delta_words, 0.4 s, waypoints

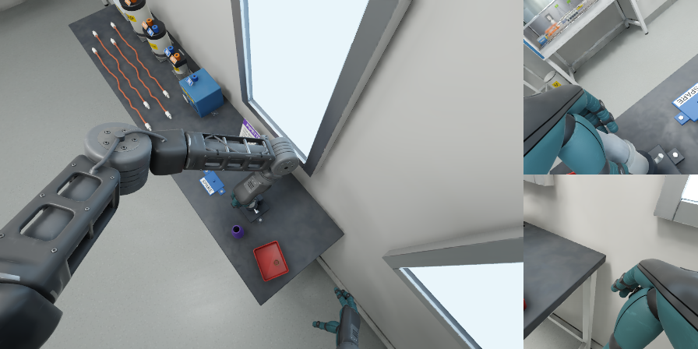R 198 865 -93, -32 91 27, 65 0 76, 96, tips 15 -12 123, 21 106 124, 4 106 125, -13 107 122. L -43 775 228, 2 100 -1, 84 -2 54, 41, tips 15 -19 124, 24 -74 126, 6 -75 126, -10 -40 64. Base. Camera 933, 0 93 36, 100 0 0

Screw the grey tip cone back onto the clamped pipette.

R right 0t500500500 L right 3 tipnear 1 ccw 52 open 8t500504500i500495500m500496500r500500502 B500500500
